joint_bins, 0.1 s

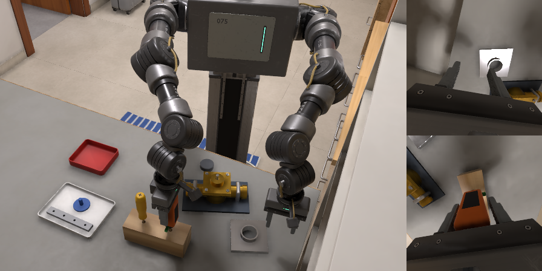R joints 101 -2 -137 43 -63 41 -117, 689 -163 162, 0 0 -100, 97 -23 0, 60. L joints 98 -1 -130 44 -65 34 -53, 681 151 133, 1 0 -100, -21 -98 0, 58. Torso joints 749. Base. Camera 1359 -41 1094, -73 -4 -69, -9 100 3

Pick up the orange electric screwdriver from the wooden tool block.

128 128 128 128 128 128 128 65 128 128 128 128 128 128 128 135 128 128 128 128
